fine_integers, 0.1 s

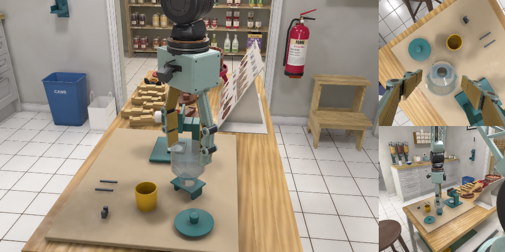R 663 -228 149, 0 1 -100, 73 -69 -1, 108. Camera 597 487 569, 8 -89 -45, -100 -9 1
66267,-22836,14923,-28778,-12434,24,10833

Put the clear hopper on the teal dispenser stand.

66204,-22845,13626,-28810,-12447,-30,10837
